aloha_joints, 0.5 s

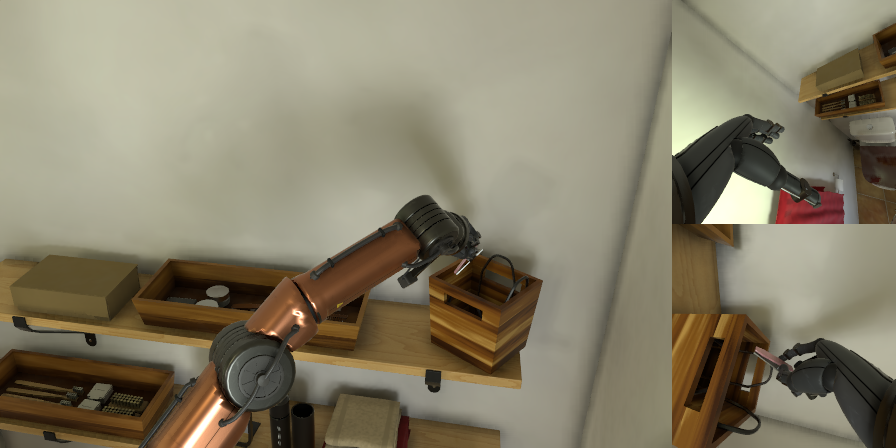R joints 74 20 -32 33 46 54 -82, 94 -843 190, -23 -65 -72, 86 -48 16, 0, tips 15 53 95, 20 74 106, 5 25 69, -8 32 49. L joints -76 33 -39 19 -20 116 26, 295 -31 348, 0 0 -100, -100 0 0, 81, tips 13 10 103, 18 -89 104, 3 -89 105, -11 -90 102. Torso joints 574. Camera -561 -135 715, 75 -49 -44, -55 -84 0
[-1.323, 0.581, -0.678, 0.333, -0.352, 2.025, 0.458, 1.00, 0.013, 0.010, 0.103, 0.018, -0.089, 0.104, 0.003, -0.089, 0.105, -0.011, -0.090, 0.102, 1.286, 0.355, -0.561, 0.580, 0.795, 0.943, -1.439, 0.00, 0.015, 0.053, 0.095, 0.020, 0.074, 0.106, 0.005, 0.025, 0.069, -0.008, 0.032, 0.049, 0.574]

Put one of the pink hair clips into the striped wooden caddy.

[-1.323, 0.583, -0.678, 0.330, -0.352, 2.026, 0.457, 1.00, 0.013, 0.010, 0.103, 0.018, -0.089, 0.104, 0.003, -0.089, 0.105, -0.011, -0.090, 0.102, 1.388, 0.410, -0.527, 0.520, 0.866, 0.946, -1.527, 0.00, 0.015, 0.056, 0.092, 0.019, 0.070, 0.106, 0.005, 0.024, 0.067, -0.008, 0.032, 0.049, 0.574]
